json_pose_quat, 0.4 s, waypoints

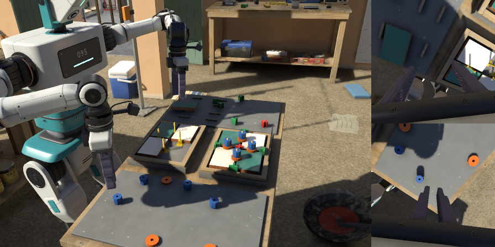R 477 -321 126, 0 0 -100, 60 -80 0, 18. L 392 237 123, 1 -10 -100, 68 -73 8, 88. Camera 969 -827 659, -40 78 -48, 90 44 -4
{"right": {"position": [0.477, -0.321, 0.126], "rotation": [0.001, -0.949, -0.316, 0.002], "gripper": 0.018}, "left": {"position": [0.392, 0.237, 0.123], "rotation": [0.047, 0.930, 0.364, -0.015], "gripper": 0.088}}

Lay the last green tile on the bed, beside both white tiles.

{"right": {"position": [0.477, -0.322, 0.126], "rotation": [0.000, -0.949, -0.316, 0.002]}, "left": {"position": [0.385, 0.341, 0.093], "rotation": [0.049, 0.987, 0.155, 0.004]}}
